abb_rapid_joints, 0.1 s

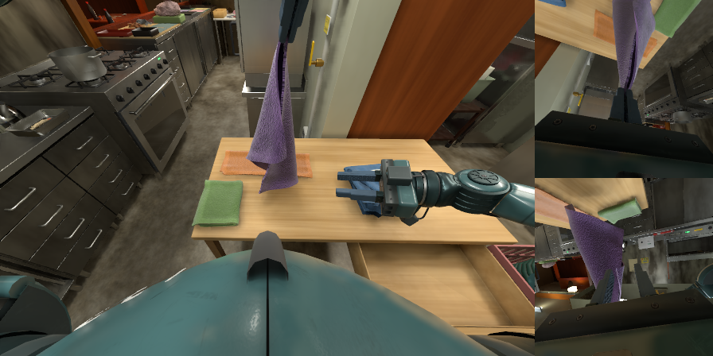R joints 67 89 -88 131 160 -27 -97, 357 -166 1044, 31 91 -29, -95 30 -8, 36. L joints 125 3 -84 78 89 -103 80, 478 -32 1289, 54 12 -83, -14 99 5, 3. Torso joints 424. Base. Head 0 49. Camera 107 0 1349, 66 0 -75, 0 -100 0
T_ROB_R: MoveAbsJ [66.6,89.3,-88.0,130.9,159.8,-26.5,-97.0], vmax, fine, tool0;
T_ROB_R: g_MoveTo 36.1;
T_ROB_L: MoveAbsJ [125.5,3.3,-84.3,78.1,89.2,-102.7,80.0], vmax, fine, tool0;
T_ROB_L: g_MoveTo 2.6;
Set_torso [424.2];
Set_base [0.0,0.0,0.0];
Set_head [0.1,48.8];

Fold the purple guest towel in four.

T_ROB_R: MoveAbsJ [66.3,85.5,-87.4,129.0,162.8,-26.8,-98.3], vmax, fine, tool0;
T_ROB_L: MoveAbsJ [125.5,3.2,-84.3,78.1,89.2,-102.7,80.1], vmax, fine, tool0;
T_ROB_L: g_MoveTo 0.0;
